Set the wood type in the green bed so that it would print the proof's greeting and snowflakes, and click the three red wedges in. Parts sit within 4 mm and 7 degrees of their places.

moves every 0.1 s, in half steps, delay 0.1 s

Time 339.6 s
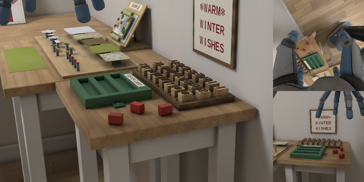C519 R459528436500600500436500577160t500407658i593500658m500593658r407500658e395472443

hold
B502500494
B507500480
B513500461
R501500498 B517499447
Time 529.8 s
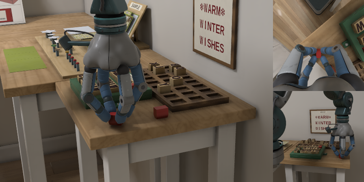C519 R482581444500600500589500545024t500479657i522500657m500522657r480500657e427474463

hold
hold
R500478500
R499456502500496500500
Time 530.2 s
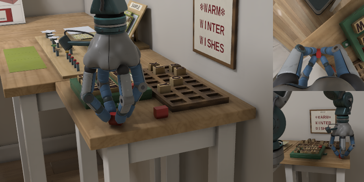C519 R482579443500600500589500545024t500479657i522500657m500522657r480500657e426473463

R497456512500484500500
R498472522500472500500
R500486539499462502500
R498492555499454502500
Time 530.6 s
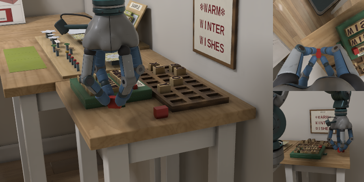C519 R482572448500600500579500561024t500479657i522500657m500522657r480500657e422471466

R497496567500452500500
R497498572500452500500
R498500570502458501500
R498502562502466501500
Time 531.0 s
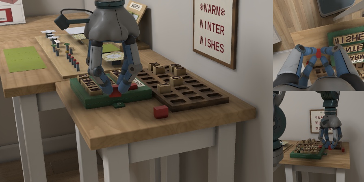C519 R481572463500600500553500585024t500479657i522500657m500522657r480500657e420470472

R497504549500476500500
R498506539500486500500
R500508525
R501510511
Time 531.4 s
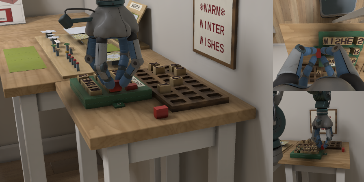C519 R481573472500600500542500591024t500479657i522500657m500522657r480500657e420469476

R499508504
R499504502
hold
hold
hold
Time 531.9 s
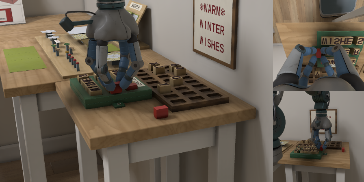C519 R481574472500600500543500590024t500479657i522500657m500522657r480500657e421470476

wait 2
R498500506
R495500511
R493500517
R493500519
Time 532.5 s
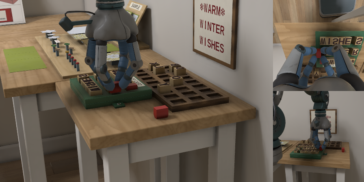C519 R480574474500600500543500590024t500479657i522500657m500522657r480500657e420469477

R496500515
R498500508
R499502502
R499506502
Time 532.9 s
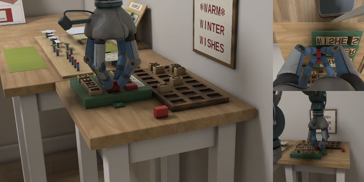C519 R479574477500600500543500590024t500479657i522500657m500522657r480500657e419469478

hold
R500504500
hold
hold
Rt500503499i495500498m500494498r505500498
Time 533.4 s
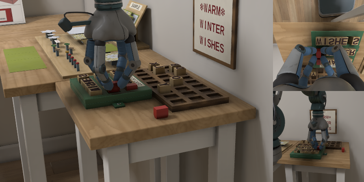C519 R479575477500600500543500590024t500479657i522500657m500521657r480500657e420469478

Rt500501499i498500499m500498499r502500499
Rt500499500i501500500m500501500r499500500
Rt500497500i503500500m500503500r497500500
Rt500496500i505500500m500505500r496500500
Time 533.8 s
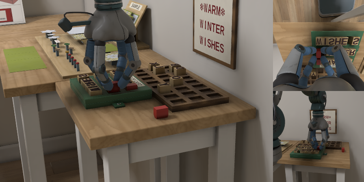C519 R479575477500600500543500590026t500477657i524500657m500522657r478500658e420469478

Ri504500500
Ri501500500
Rm500503501r497500500
Rt500499500i500500501
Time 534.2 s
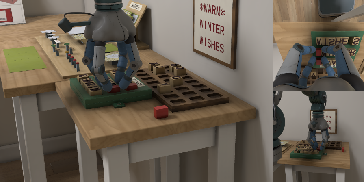C519 R479575477500600500543500590034t500473657i527500657m500527658r473500658e420469478

Ri501500500
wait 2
Rt500499500
R500498500
R500496500t500504501i496500501m500495500r505500500
R500492500
R500488500500498500500i496500500m500494500r505500500
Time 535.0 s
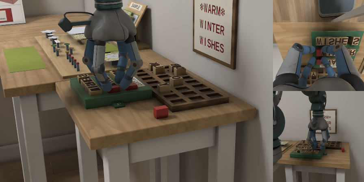C519 R479575477500600500543500590032t500474658i526500657m500525658r474500658e419469478

R501488498t500506500i494500500m500494500r505500500
R502490494t500506500i494500500m500494500r505500500
R502494492t500506500m500494500r505500500
R502498494t500506500i494500500m500494500r505500500
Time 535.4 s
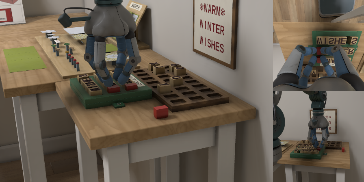C519 R480572476500600500542500591018t500481658i520500658m500519658r480500658e419469478

R501504496t500506500i494500500m500494500r505500500
R501508498t500506500i494500500m500494500r505500500
R501512498t500506500i494500500m500494500r505500500
R500514500t500506500i494500500m500494500r505500500
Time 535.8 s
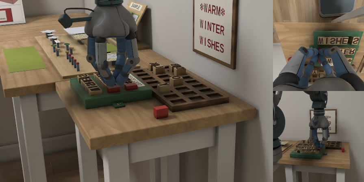C519 R480573475500600500542500591005t500488658i514500658m500512658r486500658e420469477

R500516500t500506499i494500499m500494499r506500499
R500520500i493500499m500495499r507500499
R500526500t500504498i495500499m500497499r506500499
R498532499t500507496i493500496m500493496r508500496
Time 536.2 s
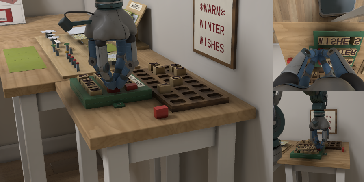C519 R480575475501600500542499591000t500490659i511500658m500509658r487500659e420469477

R498536499
R498538499t500507497m500493497
Rt500506497m500494497r507500496
Ri494500498
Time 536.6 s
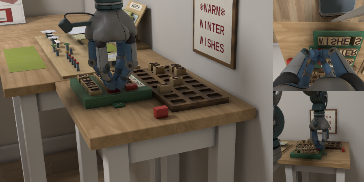C519 R480575475501600501542499591000t500491659i511500657m500509657r488500659e421469477

hold
Rm500494498
R498534499t500505497
R498524499
R498512499i495500498m500495498r506500496
R498502499
R498494499t500504498r506500497
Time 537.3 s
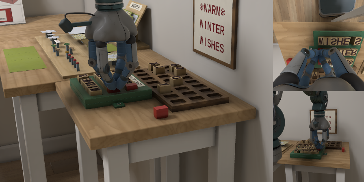C519 R480575475500600501542499591000t500491658i511500657m500509657r488500658e420470477

R498488499t500499499i500500499m500501499r501500498
R502484499t500489500i509500500m500511500r492500499
R511486489t500483500i515500500m500518500r487500500
R523490477t500484500i514500500r487500500
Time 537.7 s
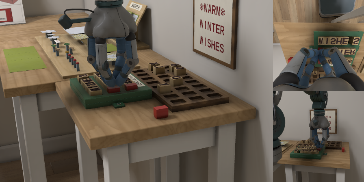C519 R480572475500600500542500591010t500485658i516500657m500514657r484500657e419469477

R537494462m500510500
R550494451t500497499i504500500r496500500
R559496443i501500500m500501500r499500500
R562498438t500501500
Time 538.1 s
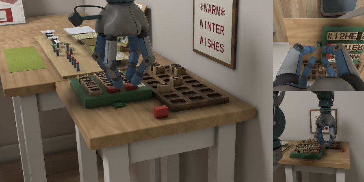C519 R489571466500600500542500591035t500473658i527500658m500527657r474500658e427473473

R557500441i499500500m500499500
R551502447
R539502461
R528504472t500501500i499500500m500499500r501500500
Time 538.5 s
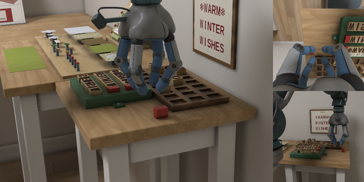C519 R501571454499600500542500591034t500474658i527500657m500526657r474500658e437480467

R517504484
R508504492
R503504497
hold
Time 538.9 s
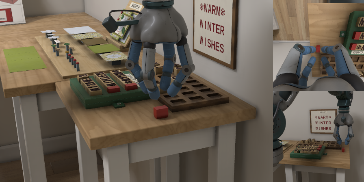C519 R505571451500600500542500591032t500474658i526500657m500526657r474500658e439481466

hold
R500500500
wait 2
R500520500
R502540501
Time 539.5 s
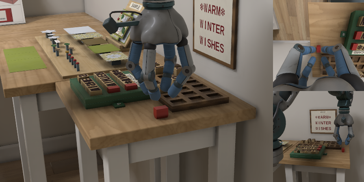C519 R505572451500600500542500591032t500474658i526500657m500526657r474500658e439482466

R502540501
R500528500
R500518500
R500512500
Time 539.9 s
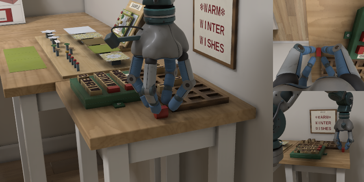C519 R505580451500600500542500591032t500474658i526500657m500526657r474500658e441484465

hold
hold
hold
Rt500506500i495500500m500495500r505500500
hold
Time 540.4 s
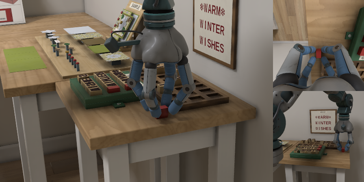C519 R505581451500600500542500591032t500475658i526500657m500526657r475500658e442484465

Rt500506500i495500500m500495500r505500500
Rt500501500i499500500m500499500
Rt500504498i495500498m500495498r505500498
Rt500506497i491500496m500491496r508500496
hold
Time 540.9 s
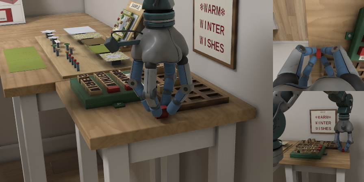C519 R505581451500600500542500591024t500479658i523500658m500522658r478500658e441484465

hold
R500476500
R499456502m500493497
R490458506
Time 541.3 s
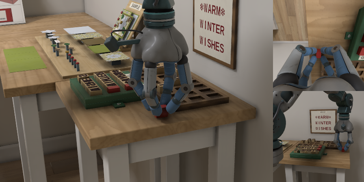C519 R505577451500600500542500591023t500480658i522500658m500522657r479500657e440483466

R478472511
R456484524
R434490536
R415496546e431458517
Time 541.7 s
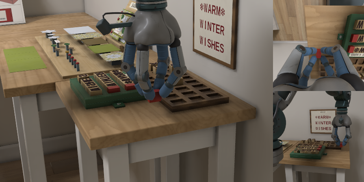C519 R498572454500600500542500591023t500480658i522500658m500522657r479500657e431476469

R408498550e425460517
R411500547
R423500542
R442502532
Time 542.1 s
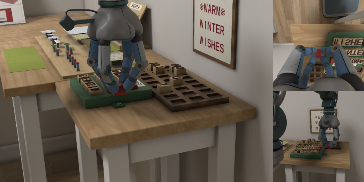C519 R479572465501600500542500591023t500480658i522500658m500522657r479500657e416468473

R461506521
R480510513
R492510506
R498508501
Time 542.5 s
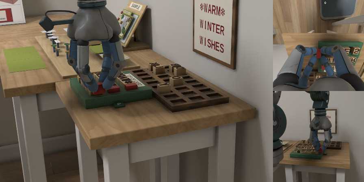C519 R471573469500600500542500591023t500480658i522500658m500522657r479500657e412467474

R498504499
hold
R500500500
hold
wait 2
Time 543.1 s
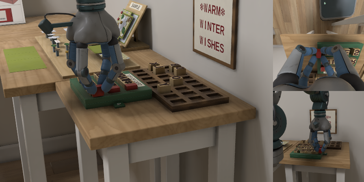C519 R471574469500600500542500591023t500480658i522500658m500522657r479500657e412467474

R500500500500498500500
R498500499500496500500
R497500505
R495500511
R495500517
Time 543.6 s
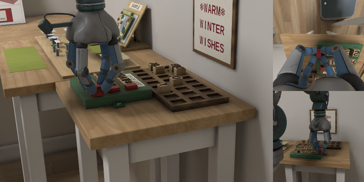C519 R471574469500600500540500592023t500480658i522500658m500522657r479500657e412467474

R493500519
R494500515
R497500510
R499502504m501492496
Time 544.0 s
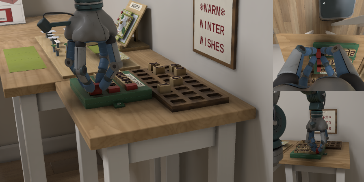C519 R469574473500600500540500592023t500480658i522500658m500522657r479500657e411467475

R500504500
R500506500
hold
hold
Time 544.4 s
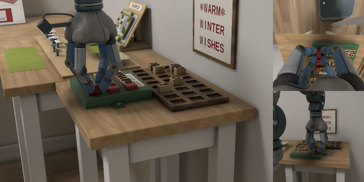C519 R469575473500600500540500592023t500480658i522500658m500522657r479500657e411467475

hold
Rt500502499i496500498m500496499r503500499
Rt500501500i499500500m500500501r500500501
Rt500498500i502500500m500502500r498500500
Rt500496500i504500500m500504500r496500500
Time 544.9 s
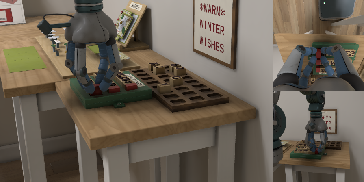C519 R469575473500600500540500592024t500479658i523500658m500522657r478500658e411467475

R500502500t500493499i506500499m500506499r494500499
Ri505500500m500507500
Rt500497500i502500500m500508501r497500500
Rm500503501
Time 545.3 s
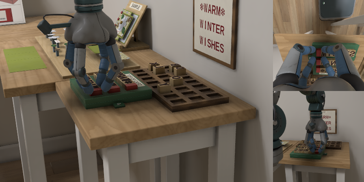C519 R469575473500600500540500592036t500472657i528500657m500528657r473500657e412467475

Rm500499500
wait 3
R500498500m500499500
hold
R500494500t500505500i495500500m500496500r505500500
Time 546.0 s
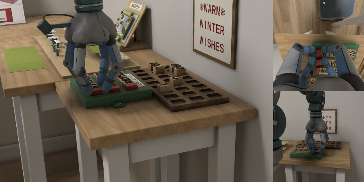C519 R469575473500600500540500592037t500473658i528500657m500528657r472500658e411467475

R500490500500504500500m500496500
R500488500t500505500i495500500m500496500r505500500
R503488497t500505500i495500500m500496500r505500500
R503492495t500505500i495500500m500496500r505500500
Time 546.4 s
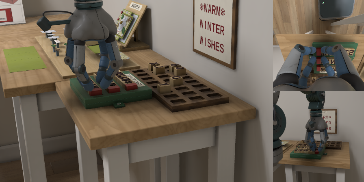C519 R470573473500600500542500591028t500478658i523500658m500524657r477500658e410467476

R502496494t500505500i495500500m500496500r505500500
R502502494t500505500i495500500m500496500r505500500
R501506496t500505500i495500500m500496500r505500500
R501510498t500505500i495500500m500496500r505500500
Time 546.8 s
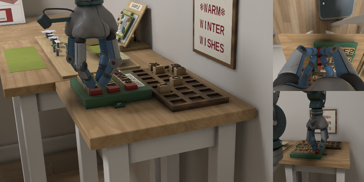C519 R470572472500600500542500591017t500484658i517500658m500520657r482500658e411467475

R500514500t500506500i495500500m500496500r506500500
R500516500t500506500i495500500m500496500r506500500
R500516500t500506500i495500500m500495500r506500500
R498520499t500506499i495500500r506500499
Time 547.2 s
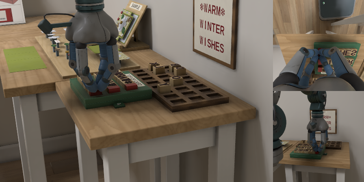C519 R470575472500600500542500591006t500489658i511500657m500515657r487500658e412467475

R500526500t500505499i496500500m500497501r507500499
R500530500i496500500m500496500
R500534500m500496500
R500536500t500504498m500495500
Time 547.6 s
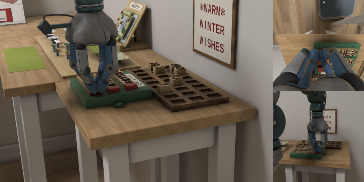C519 R470575472501600501542499591004t500490660i510500657m500513658r489500660e413467475

Ri499500500
Ri501500500m500495500r505500497
Rt500504498m500494500
Rt500505497i498500499m500497499r508500496
R497528495t500513493i487500493m500487493r520500489
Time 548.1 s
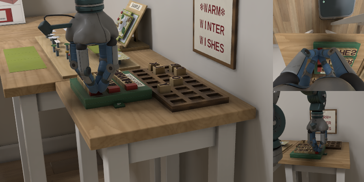C519 R470575472501600501541498591001t500490659i510500657m500510657r488500660e413467475

R497516495t500527482i467500476m500468476r540500471
R497506495t500538469i454500455m500454456r552500448
R497496497t500539467i452500452m500453452r553500444
R498488499t500534472i457500459m500458459r548500452
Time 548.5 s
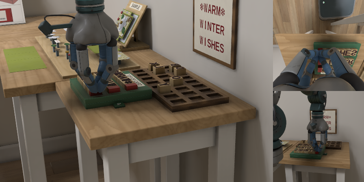C519 R470575471500600501542499591000t500492658i509500656m500508656r491500659e412467475

R500484500t500509489i482500484m500483484r522500480
R508476500t500482498i518500499m500518499r483500496
R523460500t500468501i532500502m500532502r468500499
R539448502t500471502
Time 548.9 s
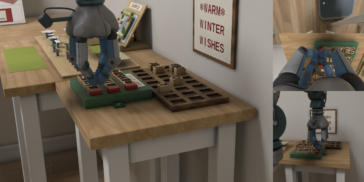C519 R472569471500600500542500591022t500478656i519500655m500519654r481500655e410467475

R555448502i521500503
R564450502t500494500
R568448502r497500500
R568446502
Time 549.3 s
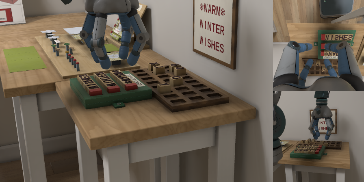C519 R485557472500600500542500591061t500460657i540500658m500540658r460500657e417468476

R566448501
R558462501
R545482502
R531496502
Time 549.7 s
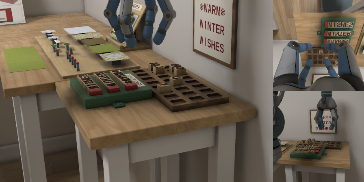C519 R497549472500600500542500591062t500460658i540500658m500540658r460500657e427472477

R516498500
R506498500
hold
hold
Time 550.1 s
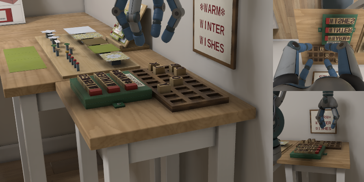C519 R500549473500600500542500591062t500460658i540500658m500540658r460500657e429473477

hold
hold
hold
hold
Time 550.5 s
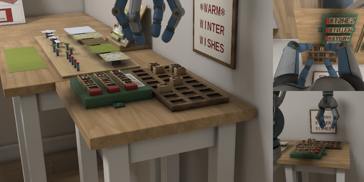C519 R500549473500600500542500591062t500460658i540500658m500540658r460500657e428473477

hold
hold
hold
hold
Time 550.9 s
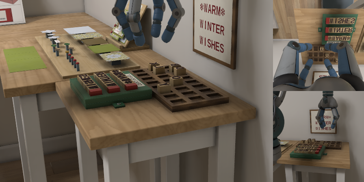C519 R500549473500600500542500591062t500460658i540500658m500540658r460500657e428473477

done
